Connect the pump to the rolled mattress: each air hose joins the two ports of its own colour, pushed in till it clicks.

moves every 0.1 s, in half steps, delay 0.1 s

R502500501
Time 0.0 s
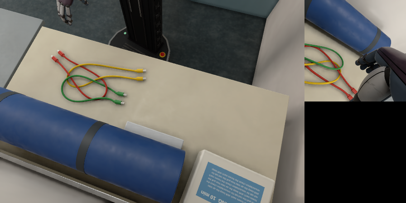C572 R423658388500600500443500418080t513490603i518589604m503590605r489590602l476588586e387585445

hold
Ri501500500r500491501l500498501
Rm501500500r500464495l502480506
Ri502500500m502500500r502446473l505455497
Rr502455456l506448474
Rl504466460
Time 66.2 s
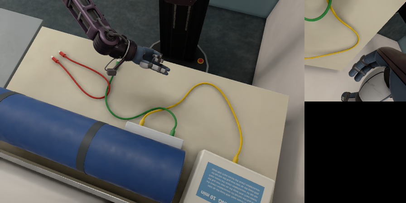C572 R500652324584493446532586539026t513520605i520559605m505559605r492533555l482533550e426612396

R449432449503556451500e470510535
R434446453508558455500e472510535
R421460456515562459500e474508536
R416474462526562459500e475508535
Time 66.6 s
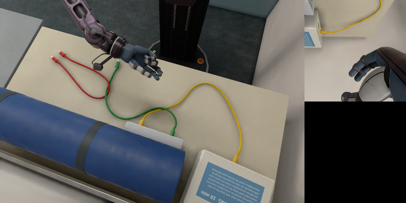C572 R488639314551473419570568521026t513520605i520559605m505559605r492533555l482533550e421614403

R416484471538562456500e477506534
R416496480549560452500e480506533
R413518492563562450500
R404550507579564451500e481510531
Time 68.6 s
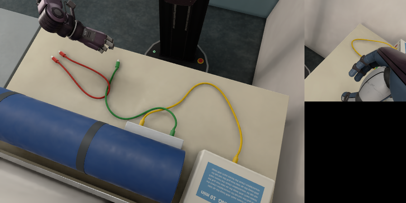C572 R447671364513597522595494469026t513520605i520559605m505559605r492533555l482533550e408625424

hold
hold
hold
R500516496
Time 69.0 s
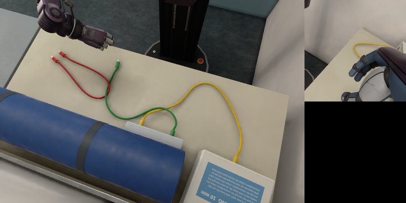C572 R447670366515596524595493469026t513520605i520559605m505559605r492533555l482533550e408625425

R498536490
R496560485e495536482
R495578482e495544478
R494594480499500502500e498546472
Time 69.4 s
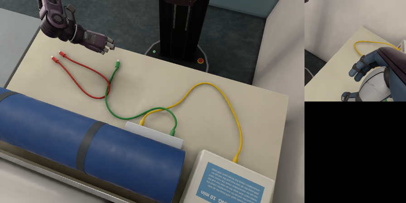C572 R446679363515596524595493469026t513520605i520559605m505559605r492533555l482533550e408631421

R495604478499500502500e501550465
R494604480e503550466
R496590485e503546475
R498570490e503538479
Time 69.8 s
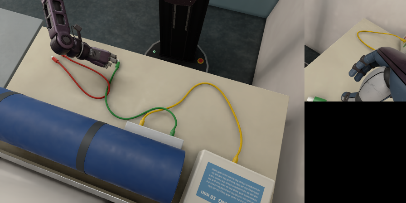C572 R445699359515596525595493469026t513520605i520559605m505559605r492533555l482533550e408640415

R500552496e502528490
R503528499e502516492
R502510501e500506500
Re499500502
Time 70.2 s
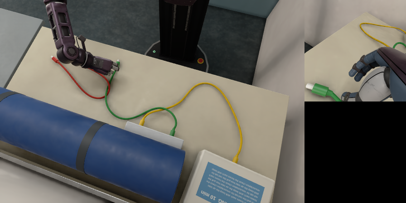C572 R444708358515596524595493469026t513520605i520559605m505559605r492533555l482533550e409644413

hold
hold
R507508514500498500500
R509520527500496500500
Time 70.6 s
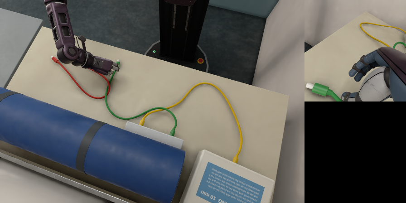C572 R445708359515596524595493470026t513520605i520559605m505559605r492533555l482533550e408644413

R512534535500494500500
R512544535
R510550525500496500500
R507548514
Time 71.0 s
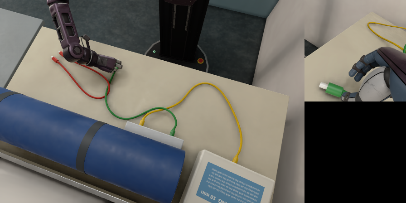C572 R446717365514596525596493473026t513520605i520559605m505559605r492533555l482533550e407647416

R505538504
R502526501
R502512501
hold
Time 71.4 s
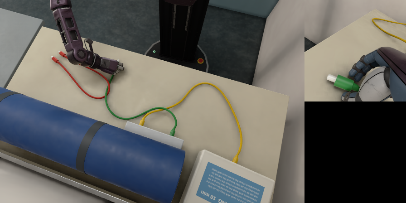C572 R446723366514596525596493473026t513520605i520559605m505559605r492533555l482533550e408650415

hold
R502500501t500505500i500496500m500495500
hold
Rt500505500m500495500
Rt500505500i500496500m500495500
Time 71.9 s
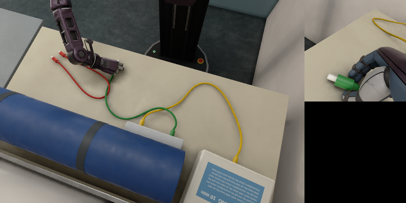C572 R446723366514596525596493473019t513523605i520556605m505555605r492533555l482533550e408650415

Rt500505500i500496500m500495500
Rt500505500m500495500
Rt500500499i500501500m500495500
Rt500506498i500498499m500498499
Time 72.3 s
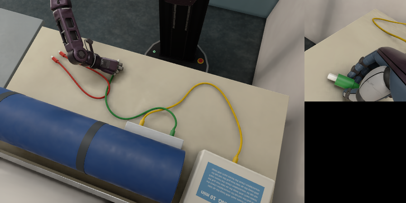C572 R447723366514596525596493473013t513526605i520553605m506551606r492533555l482533550e408650415

Rt501515495i499494498m499495497r500501498l500500498
Rt502523491i499490497m499492495r500500497
Rt502523491i499490497m499490495l501500498
Rr500500498l501500498
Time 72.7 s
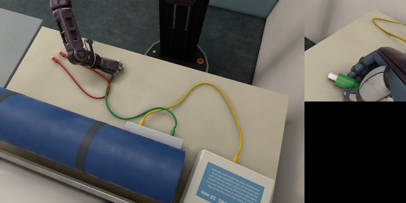C572 R446723366514596525596493473010t513528604i520553605m505550605r492534553l482533548e408650415

Rr500500498
Ri498490497r500500498l500500498
Rr500500498l500500498
R502496501
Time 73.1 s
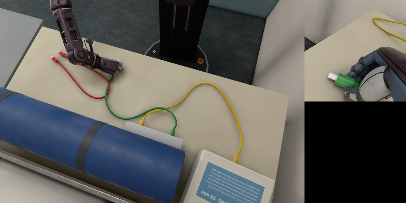C572 R446723366514596525596493473010t513528604i520553605m505550605r492534551l483533546e408650415

R502476501i498489496r500500498l500500498
R504454500500502500500
R507430494499512502500
R511420492499526502500r499501499l500501499
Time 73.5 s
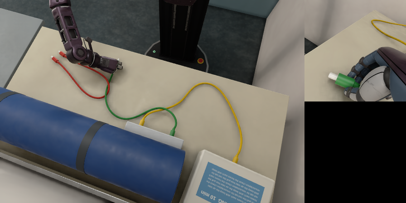C572 R447717366514596525596493472010t513528604i519553605m505550605r492533549l482533544e407647418

R516430485500540500500
R521452483501548498500
R519470483501548498500
R518480486500540500500r500501499l500501499e496486527
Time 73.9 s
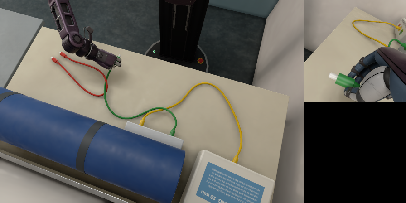C572 R450705363520596520585493447010t513528604i519553605m505550605r491534548l482534543e405644425

R511488492500524500500
R506494496500510500500
hold
hold
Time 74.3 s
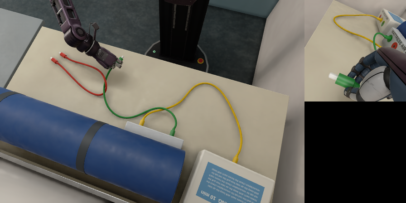C572 R451703361523596517576493435010t513528604i519553605m505550605r492535547l482535543e405642427

hold
hold
B500501500
B500506498
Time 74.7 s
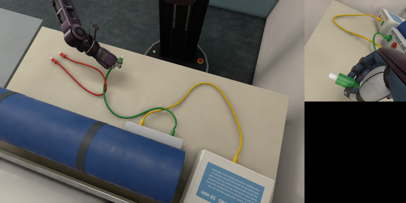C572 R451703361523596517576493435010t513528604i519553605m505550605r492535547l482535543e405642427

B500516495
R506498501 B500528492
B501540489
B501549486
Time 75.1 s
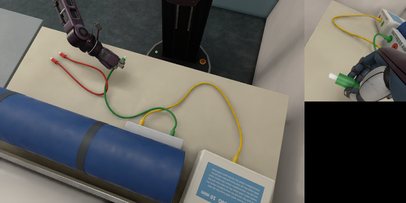C572 R458703360523596516575493434010t513528604i519553605m505550605r492535547l482535543e415642426

B501556483
B501561482
B502564482
B502566481
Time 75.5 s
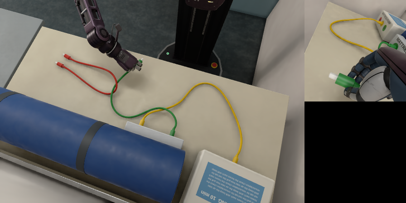C572 R478703356524596515571493430010t513528604i519553605m505550605r492535547l482535543e439642425

B502566480
B502562482
B501557484
B501549486
